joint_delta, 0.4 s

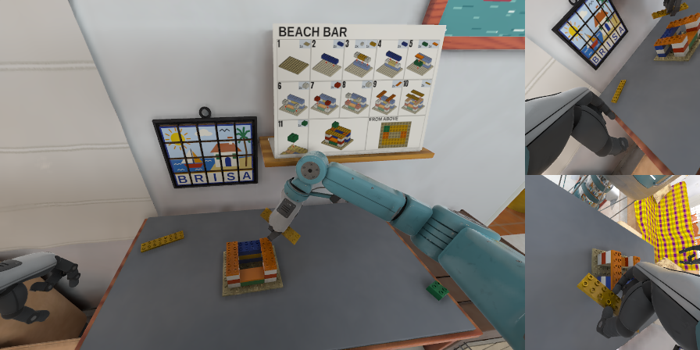R joints 67 41 -55 97 82 -83 -83, 521 -178 106, 45 -7 -89, -50 81 -31, 17, tips 17 23 107, 17 65 108, 7 44 65. L joints 95 84 -91 129 71 -52 27, 439 301 153, 0 0 -100, -91 42 0, 26, tips 15 -18 124, 15 -75 125, 7 -44 74. Torso joints 274. Base. Head -16 34. Camera 166 -25 548, 80 -23 -56, -28 -96 0

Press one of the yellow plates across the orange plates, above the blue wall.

R600341407392503344344497t500502499i500496499m500500501 L500500500499501501499501t500501500i500500500m500500500 B500500500 E500500
